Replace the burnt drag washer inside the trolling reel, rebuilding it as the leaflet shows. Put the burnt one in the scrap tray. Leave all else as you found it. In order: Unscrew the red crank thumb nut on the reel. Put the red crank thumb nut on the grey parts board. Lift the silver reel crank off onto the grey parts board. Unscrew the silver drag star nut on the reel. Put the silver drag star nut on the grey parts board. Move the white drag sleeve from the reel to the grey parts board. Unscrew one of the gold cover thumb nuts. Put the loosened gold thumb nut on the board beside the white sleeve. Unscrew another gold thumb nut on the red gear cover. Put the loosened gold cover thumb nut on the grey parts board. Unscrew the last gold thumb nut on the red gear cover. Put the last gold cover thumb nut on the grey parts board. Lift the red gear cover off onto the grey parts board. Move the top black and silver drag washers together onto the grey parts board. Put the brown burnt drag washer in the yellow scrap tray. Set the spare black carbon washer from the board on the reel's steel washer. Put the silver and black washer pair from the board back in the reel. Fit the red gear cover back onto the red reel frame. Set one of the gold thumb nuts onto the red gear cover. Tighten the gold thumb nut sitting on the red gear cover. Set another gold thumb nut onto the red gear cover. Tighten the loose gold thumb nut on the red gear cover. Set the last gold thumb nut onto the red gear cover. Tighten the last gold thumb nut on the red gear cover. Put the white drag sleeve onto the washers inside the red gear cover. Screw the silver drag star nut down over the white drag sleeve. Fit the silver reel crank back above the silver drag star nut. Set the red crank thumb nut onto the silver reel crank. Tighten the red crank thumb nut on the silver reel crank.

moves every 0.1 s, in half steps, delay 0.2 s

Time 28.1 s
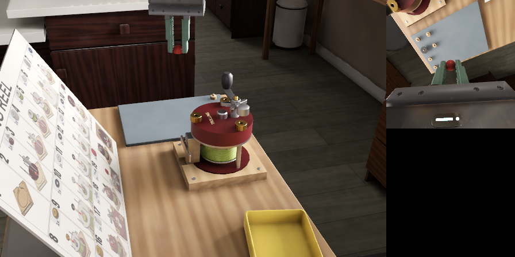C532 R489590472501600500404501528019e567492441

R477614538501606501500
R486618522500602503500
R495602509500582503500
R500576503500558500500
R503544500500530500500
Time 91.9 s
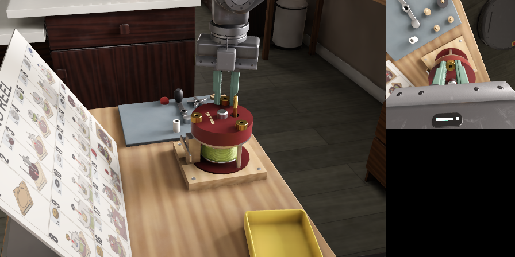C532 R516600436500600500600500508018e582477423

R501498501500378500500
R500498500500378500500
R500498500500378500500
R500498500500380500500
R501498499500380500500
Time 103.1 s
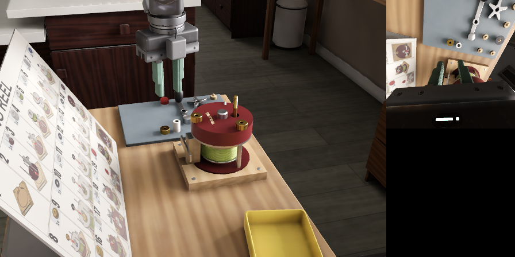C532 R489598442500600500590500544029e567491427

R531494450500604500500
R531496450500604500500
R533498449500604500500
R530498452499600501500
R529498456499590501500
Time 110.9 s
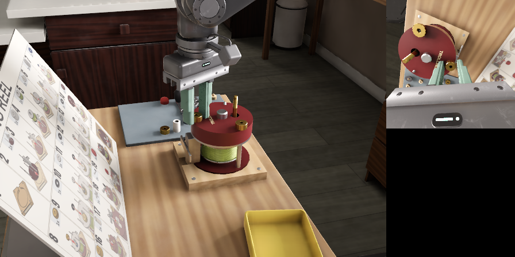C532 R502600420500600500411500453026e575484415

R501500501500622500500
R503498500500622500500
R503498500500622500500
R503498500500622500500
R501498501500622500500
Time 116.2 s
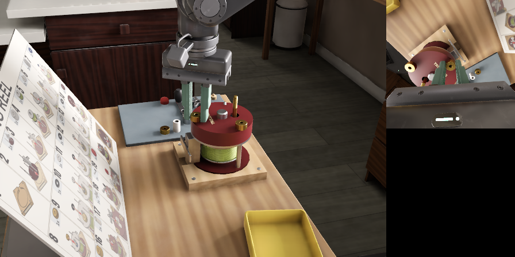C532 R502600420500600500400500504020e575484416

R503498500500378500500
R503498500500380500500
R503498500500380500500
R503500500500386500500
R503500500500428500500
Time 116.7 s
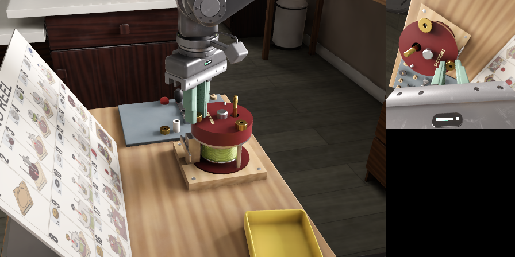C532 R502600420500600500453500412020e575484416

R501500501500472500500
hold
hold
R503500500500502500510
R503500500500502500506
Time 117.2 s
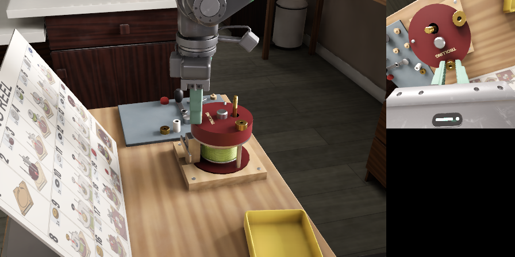C532 R502600420500600500495500400020e575484416

hold
hold
hold
hold
R501496501500508500500
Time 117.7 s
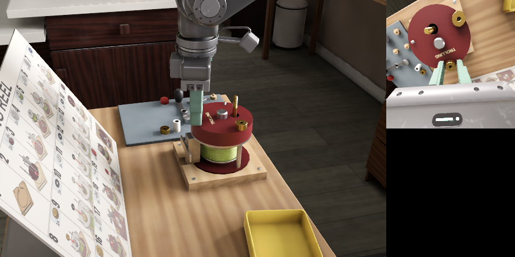C532 R502601420500600500494500400026e575484416

R501496501500550500500
R501498501500594500500
R501500501500616500500
R501498501500620500500
R501498501500622500500
R503498500500622500500
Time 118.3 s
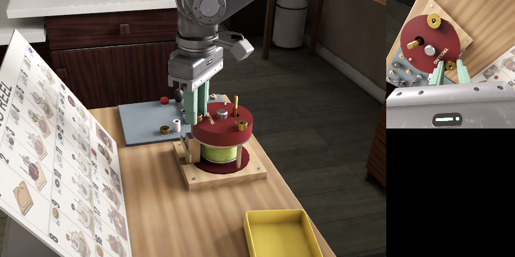C532 R502600420500600500441500419026e575484416

R503498500500622500500
R503498500500622500500
R501498501500622500500
R501500501500622500500
R501500501500622500500
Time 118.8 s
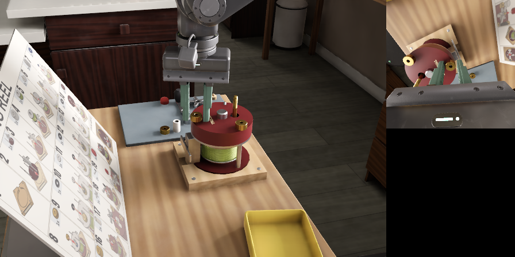C532 R502600420500600500404500530026e575484416

R503498500500620500500
R503498500500620500500
R501498501500622500500
R501498501500622500500
R501498501500622500500
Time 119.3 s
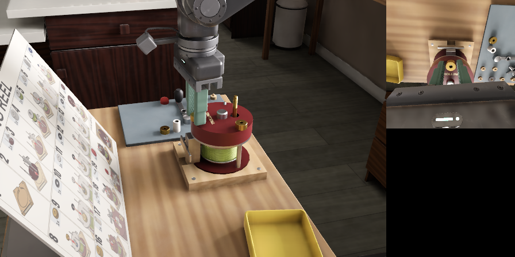C532 R502600420500600500485500599026e575484416

R503498500500622500500
R503498500500622500500
R501498501500622500500
R501498501499622501500
R503500503499620501500
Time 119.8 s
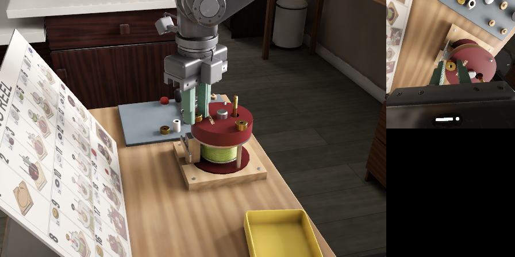C532 R502600420500600500583500556026e575484416

R504498501500620500500
R501498501500622500500
R500498500500622500500
R501498501500622500500
R503498500500614500500
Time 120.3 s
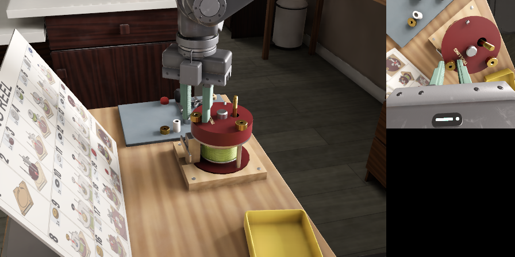C532 R502600420500600500586500450026e575484416

R503498500500572500500
hold
R501500501500504500500
hold
hold
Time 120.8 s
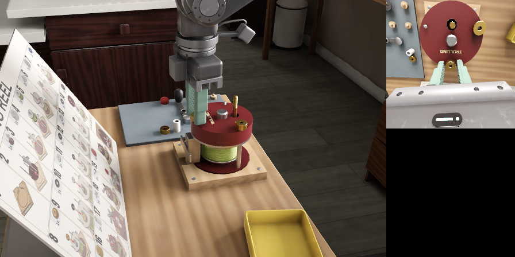C532 R502600420500600500538500407026e575484416

R503498500501500501474
hold
hold
R501498501
R501498501500490500500
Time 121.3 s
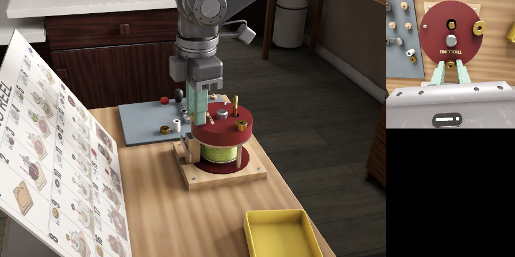C532 R502600420500600500537500407019e575484415

R501498501500450500500
R501498501500406500500
R501498501500382500500
R501498501500378500500
R501498501499378499500
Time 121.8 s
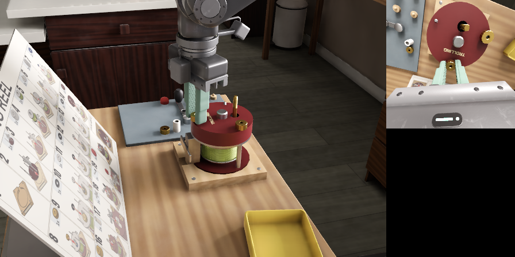C532 R502600420500600500575501434018e575484415

R501498501499378499500
R501498501500378500500
R501498501500380500500
R501498501500380500500
R501498501500378500500
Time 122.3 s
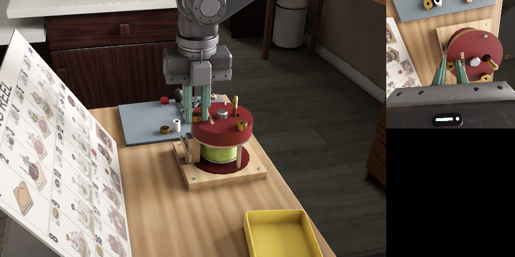C532 R502600420500600500592500540018e575484416

R501498501500378500500
R501498501500378500500
R501498501500378500500
R501498501500378500500
R503498500500378500500
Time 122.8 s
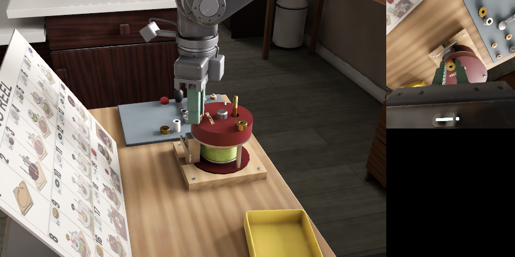C532 R502600420500600500504500600018e575484416

R503498500500378500500
R503498500500378500500
R503498500500378500500
R503498500500378500500
R503498500500378500500
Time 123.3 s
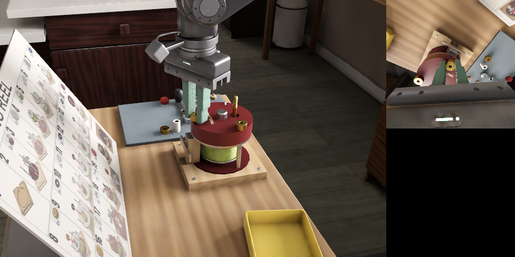C532 R502600420500600500412500547018e575484416

R503498500500380500500
R503498500500380500500
R503498500500378500500
R503498500500378500500
R503498500500378500500
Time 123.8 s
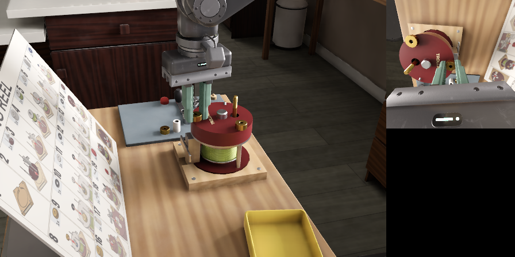C532 R502600420500600500419500441018e575484416

R503498500500386500500
R503498500500428500500
R504498501500474500500
hold
hold
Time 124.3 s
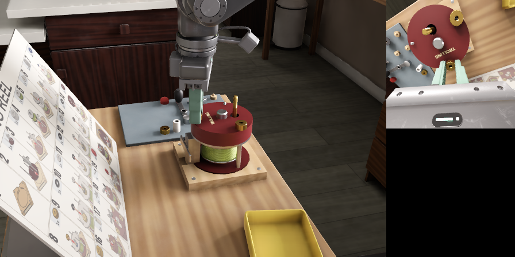C532 R502600420500600500492500400018e575484416

R503498500500500500510
R503498500500500500508
hold
hold
hold
R501498501
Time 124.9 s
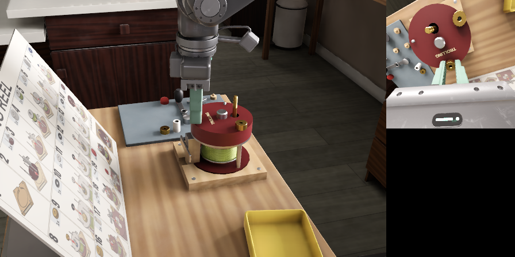C532 R502600420500600500495500400018e575484416

R501498501500510500500
R501498501500550500500
R501498501500594500500
R501500501500616500500
R501500501500622500500
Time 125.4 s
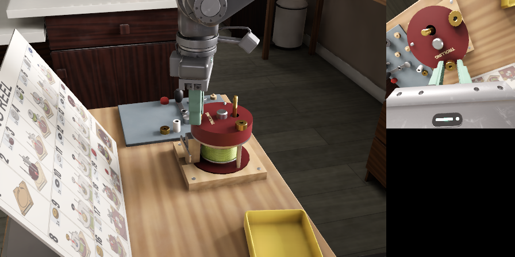C532 R502600420500600500480500402026e575484416

R501498501500622500500
R504498501500622500500
R504498501500622500500
R501498501500622500500
R500498500500622500500
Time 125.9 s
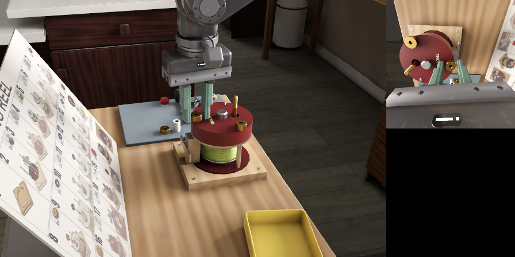C532 R502600420500600500401500485026e575484416

R501498501500622500500
R503498500500622500500
R503498500500620500500
R503498500500620500500
R501498501500622500500
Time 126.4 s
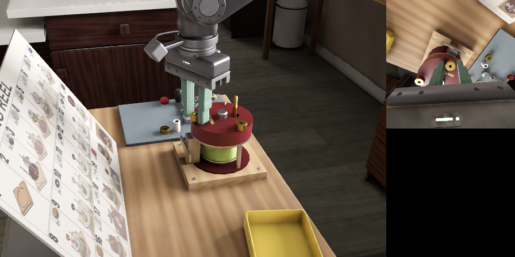C532 R502600420500600500435500576026e575484416

R501498501500622500500
R501500501500622500500
R501500501500622500500
R501498501500622500500
R503498500501622501500
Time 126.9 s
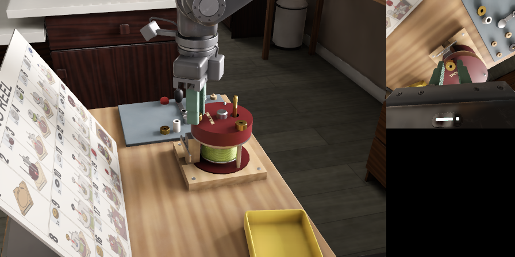C532 R502600420500600500550500586026e575484416

R503498500501622501500
R503498500499620501500
R501498501499620501500
R503498503500622500500
R501498501500622500500
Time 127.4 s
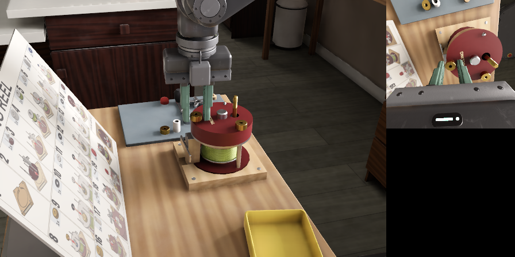C532 R502600420500600500600500492026e575484416

R501498501500622500500
R503498500500614500500
R503500500500572500500
hold
R501498501
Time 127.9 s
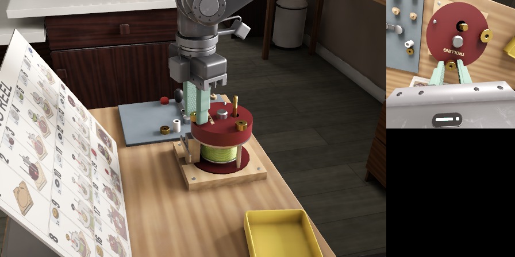C532 R502600420500600500548500412026e575484416

hold
R501498501500500500474
hold
hold
hold
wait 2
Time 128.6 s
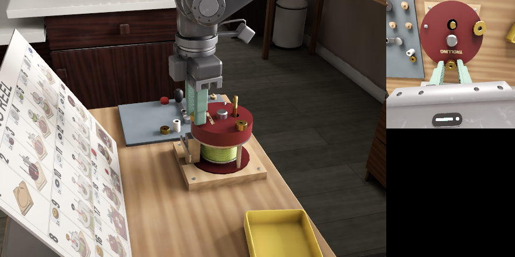C532 R502600420500600500538500407020e575484416

R503498500500492500500
R503498500500450500500
R503498500500406500500
R503498500499384501500
R503498500499378501500
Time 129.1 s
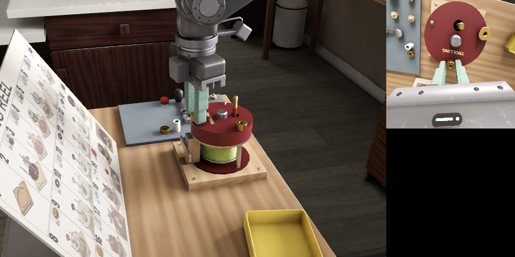C532 R502600420500600500559500420019e575484416

R501498501500378500500
R501498501500378500500
R501498501500378500500
R503498500500378500500
R503498500500378500500
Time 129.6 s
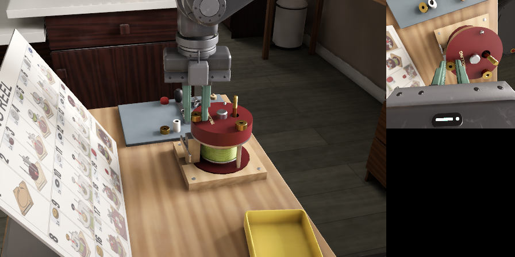C532 R502600420500600500596500529019e575484416

R503498500500378500500
R503498500500380500500
R503498500500380500500
R501498501500378500500
R501498501500378500500
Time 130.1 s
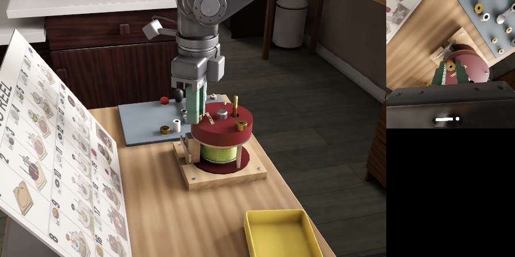C532 R502600420500600500516500599019e575484416

R503498500500378500500
R503498500500378500500
R503498500500378500500
R503498500500378500500
R503498500500378500500
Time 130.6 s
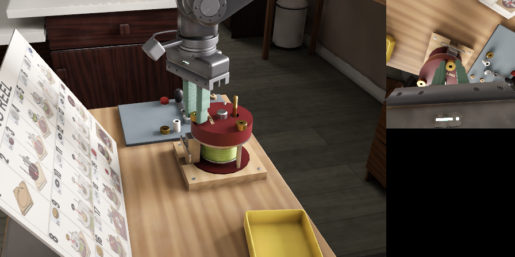C532 R502600420500600500418500557019e575484416

R501498501500378500500
R501498501500378500500
R501498501500378500500
R503498500500378500500
R503498500500380500500
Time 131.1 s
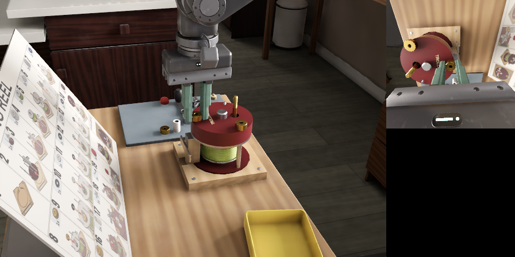C532 R502600420500600500413500450019e575484416

R503498500500380500500
R503498500500386500500
R501498501500428500500
R501498501500472500500
hold
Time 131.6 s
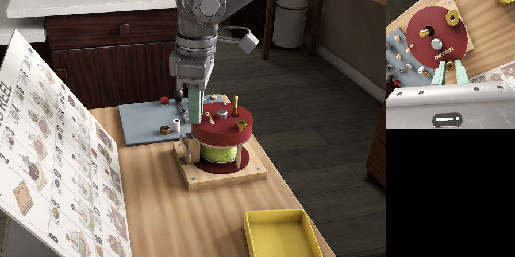C532 R502600420500600500492500400019e575484416

hold
R503498500500502500510
R503498500500502500506
hold
hold
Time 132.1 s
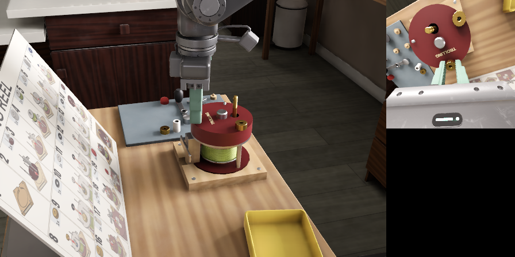C532 R502600420500600500494500400019e575484416

R501498501500508500500
R501498501500546500500
R503498503500590500500
R503498503500612500500
R501498501500616500500
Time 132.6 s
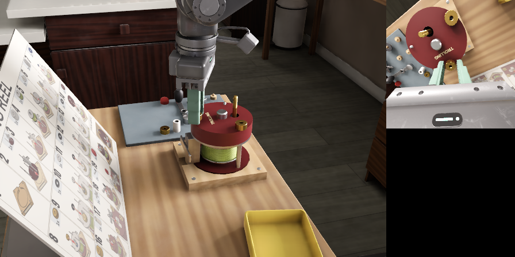C532 R502600420500600500471500404025e575484416

R503500500500616500500
R503500500500616500500
R501498501500616500500
R501498501500616500500
R501498501500616500500
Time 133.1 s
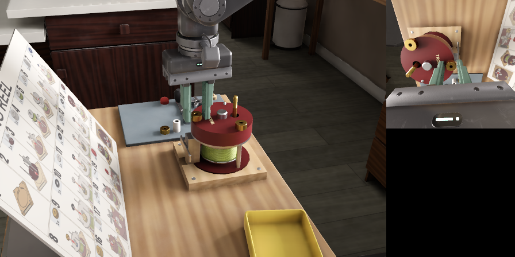C532 R502600420500600500401500490025e575484416

R503498500500616500500
R503498500500616500500
R503498500500608500500
R501498501500568500500
R501498501500526500500
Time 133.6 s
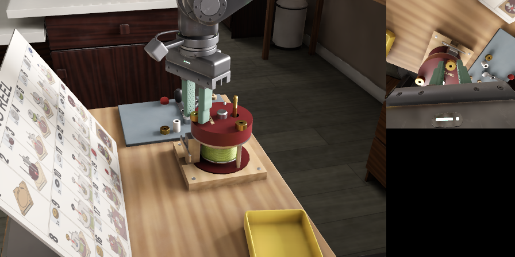C532 R502600420500600500442500581025e575484416

hold
hold
R501500501500498500474
hold
R503498500
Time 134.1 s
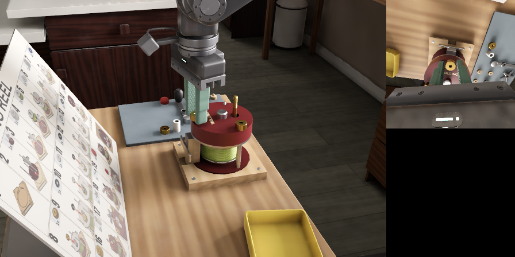C532 R502600420500600500451500587025e575484416

hold
R503498500500492500500
R503498500500452500500
R503498500500410500500
R503498500500390500500
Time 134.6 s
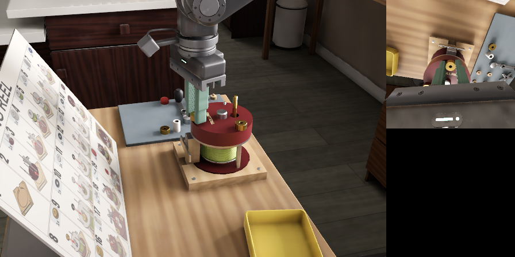C532 R502600420500600500445500584019e575484416

R503498500500384500500
R503498500500384500500
R503498500500384500500
R503498500500384500500
R504498501500384500500
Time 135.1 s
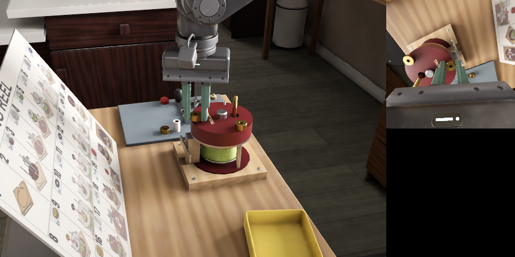C532 R502600420500600500401500486019e575484416

R504498501500384500500
R504498501500384500500
R504498501500384500500
R504496501500392500500
R503492500500432500500
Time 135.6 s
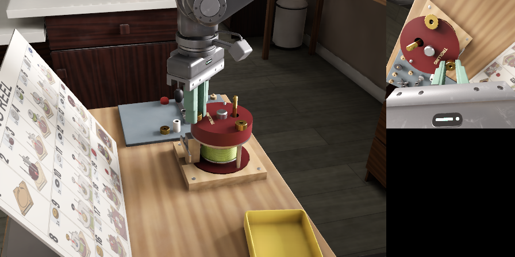C532 R502600420500600500464500407019e575484416

R503490500500474500500
hold
R501496501
hold
hold
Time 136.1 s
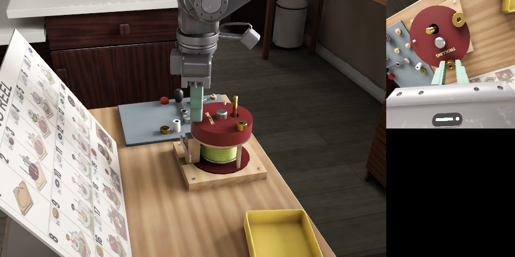C532 R502599420500600500494500400019e576483416

R501486501
R499476504500508500500
R486470522500544500500
R468470541500586500500
R456478555500606500500
R452488556500608500500
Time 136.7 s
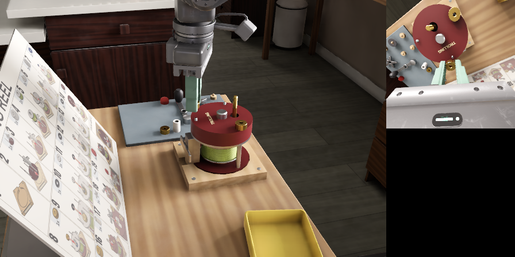C532 R499593424500600500463500407019e575483418

R451498558500608500500
R454506558500610500500
R458522553500610500500
R462536549501608501500
R468552539501608501500
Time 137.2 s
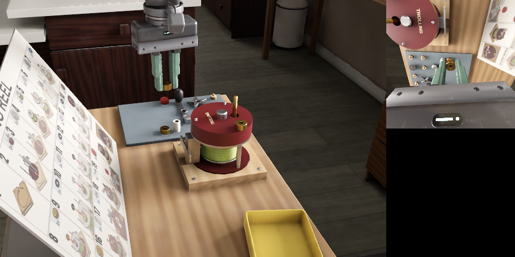C532 R485594439501600500402501482019e566492425

R476562530501610501500
R485570519500610500500
R491572513500610500500
R496574507501610501500
R499572504501602501500
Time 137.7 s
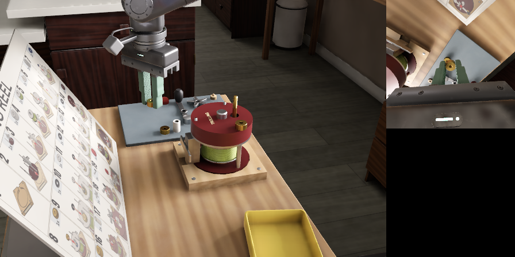C532 R479611446501600500433501574019e556504429

R500556500499564501500
R501538501
R501520501
R503510500501500501500
R501502499
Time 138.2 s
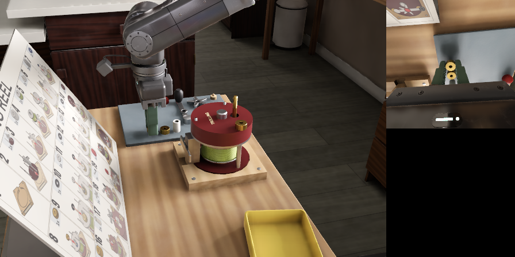C532 R478625447500600499475501597019e551512429

hold
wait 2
R503498500500500500510
hold
R501498501
hold
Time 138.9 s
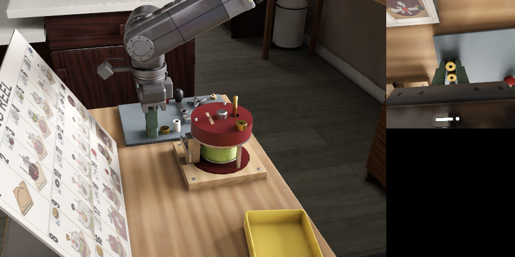C532 R478626447500600500475500597019e551512429

hold
hold
R503490500
R503476500
R504450498500522500500
R505422497500564500500
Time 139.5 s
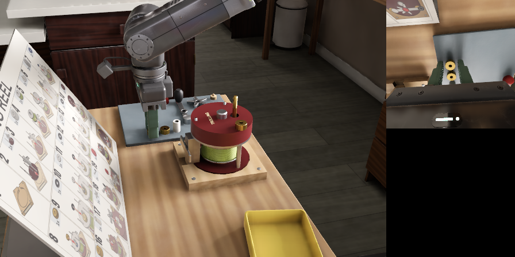C532 R478624447500600500475500597029e552510429

R511406494500594500500
R519402488500602500500
R530408479500604500500
R542416468500606500500
R556432459500606500500
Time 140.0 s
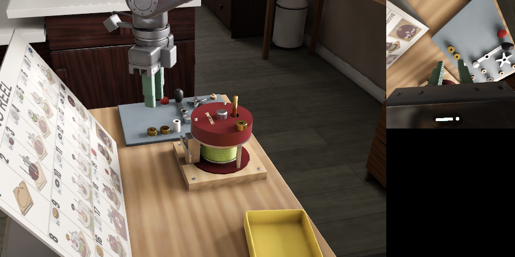C532 R482601444500600500551500586029e562496427

R567448450500606500500
R575466446497606500500
R579482442497606500500
R580492440500606500500
R579496439501606499500
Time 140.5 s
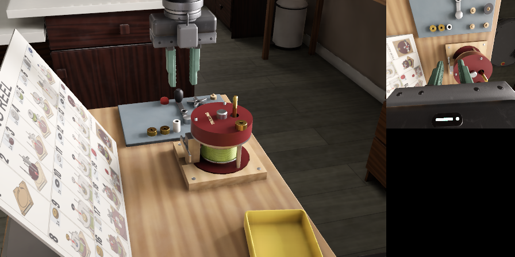C532 R500589431500600500600500506029e578480421

R580500440500606500500
R580504440500604500500
R567516453499594499500
R541532472499576499500
R518532489500550500500
